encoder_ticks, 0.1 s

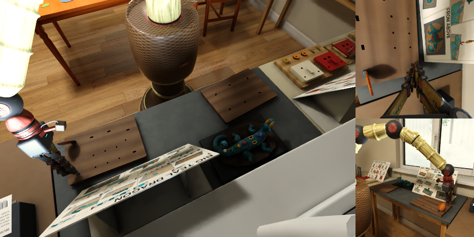R joints 65 44 27 59 31 42 16, 442 -665 68, 38 -2 -92, 90 -22 38, 2. Torso joints 195. Camera 806 -441 694, -43 27 -86, 56 83 -2
2790,2551,2359,2723,2396,2527,2229,2,195

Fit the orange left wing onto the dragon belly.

2779,2513,2372,2755,2400,2515,2233,0,195
